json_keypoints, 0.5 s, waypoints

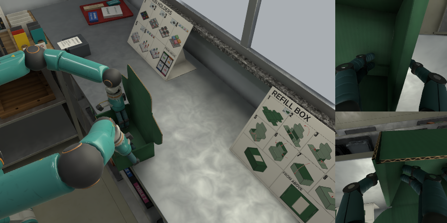R 571 -119 44, 37 5 -93, 5 100 7, 41, tips 0 -28 145, 12 31 146, -12 28 146. L 611 95 21, 0 3 -100, 0 100 3, 72, tips 0 45 145, 12 -43 147, -12 -44 147. Base. Camera 333 -738 948, 37 59 -72, 84 -54 0
{"right": {"points": [526.9, -124.8, 155.7, 570.1, -149.6, 42.4, 572.9, -89.1, 46.5], "thumb": [0.0, -28.1, 144.6], "index": [11.5, 31.5, 146.1], "middle": [-11.5, 28.0, 145.9]}, "left": {"points": [611.1, 90.9, 141.0, 610.7, 140.7, 22.6, 610.8, 48.8, 19.6], "thumb": [0.0, 45.0, 145.3], "index": [11.5, -43.4, 146.6], "middle": [-11.5, -44.4, 146.7]}, "base": [0.0, 0.0, 0.000]}

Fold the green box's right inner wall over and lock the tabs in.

{"right": {"points": [527.6, -128.2, 152.8, 570.9, -147.5, 39.9, 573.3, -98.5, 43.1], "thumb": [0.0, -24.4, 144.5], "index": [11.5, 24.2, 145.9], "middle": [-11.5, 24.2, 146.3]}, "left": {"points": [611.8, 90.6, 132.2, 610.4, 143.5, 15.0, 610.8, 51.2, 9.8], "thumb": [0.0, 45.2, 145.2], "index": [11.5, -41.8, 146.4], "middle": [-11.5, -46.3, 148.1]}, "base": [0.0, -0.3, 0.000]}
